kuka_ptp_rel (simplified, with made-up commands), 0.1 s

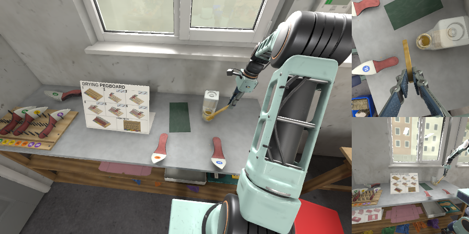R joints 13 40 -1 81 10 61 72, 586 -97 227, -1 15 -99, 100 -2 -1, 13. Torso joints 410. Base. Head 6 49. Camera -2 143 763, 66 7 -75, 10 -99 0

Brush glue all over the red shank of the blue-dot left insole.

PTP_REL {A1 4.20, A2 1.11, A3 1.65, A4 1.17, A5 2.81, A6 0.30, A7 -4.97}
GRIP(9.2)
